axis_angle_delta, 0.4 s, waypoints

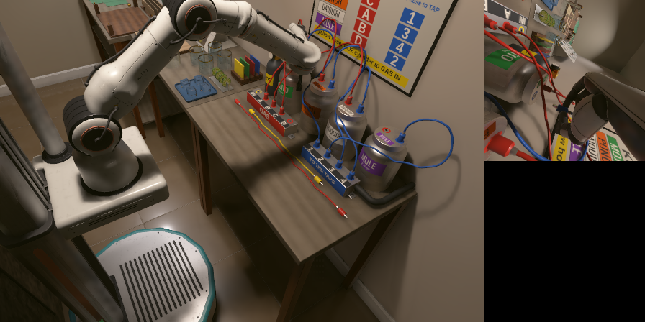R 894 187 293, 92 28 -27, -30 96 -1, 2, tips 25 50 155, 25 82 157, 9 64 89, -14 61 79, -31 60 72. Base. Camera 69 -696 866, 36 59 -72, 87 -50 2

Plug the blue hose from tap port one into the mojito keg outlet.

position: -0.1 0.1 -4.3; rotation: 0.88 0.46 -0.12 2.3; gripper: 0.0; thumb: 0.0 0.7 -0.3; index: 0.1 -0.7 -0.3; middle: 0.0 0.0 0.0; ring: 0.0 0.0 0.0; little: 0.1 0.0 0.0
base: 0.0 0.0 0.0
